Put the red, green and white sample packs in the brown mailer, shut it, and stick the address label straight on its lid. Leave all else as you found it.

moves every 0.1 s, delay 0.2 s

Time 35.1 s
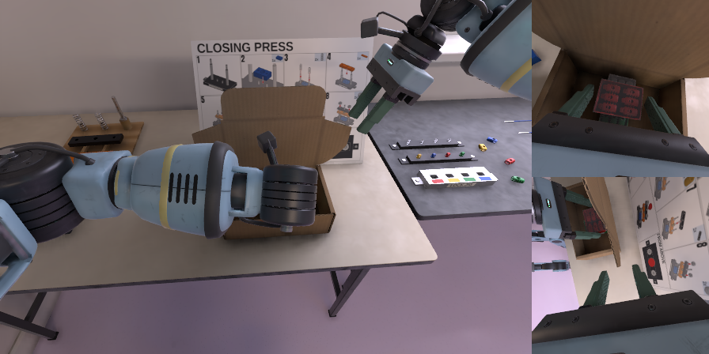C547 R543568352461592496491500600042e599535287 L502596335493575566599500510090e429553295

L480480491499508502500
L470487491498512502494e458487494
L463490491497516502500
L462489492497518502493
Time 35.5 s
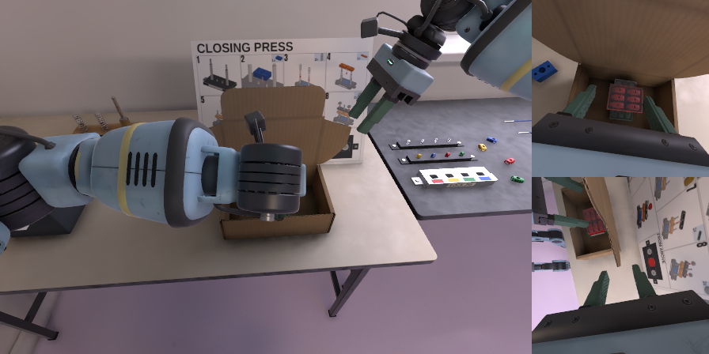C547 R543568352461592496491500600042e599535287 L494587331499575566600502499077e418548294

L465489494497518502500
L468488497497518503493
L471488499497517502500
L472489501497517502494
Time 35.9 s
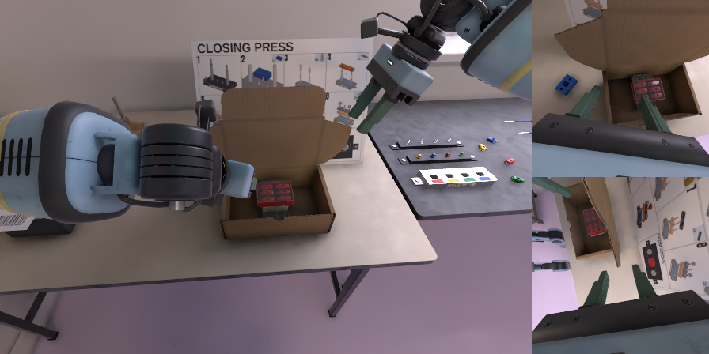C547 R543568352461592497491500600042e599535287 L479582328514578561596505472063e395544286

L475490503497518502500
L478490505497518502493
L481490507497518502500e478492482
L483491508497518502494e483491485
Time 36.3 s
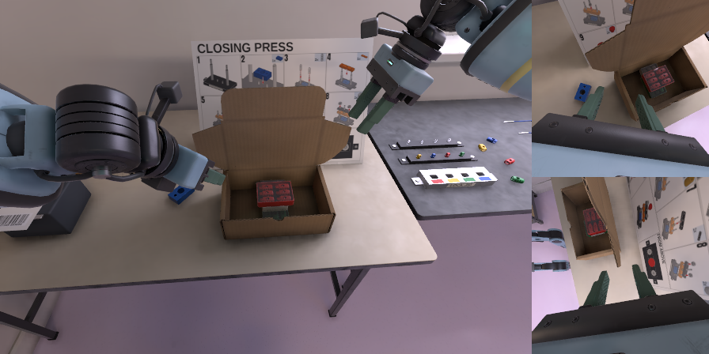C547 R543568352461592497491500600042e599535287 L468577329527581552585505448050e381541276

L485492509498518502500
L487492510498519501497
L489494511498519501500
L490493512498518501500
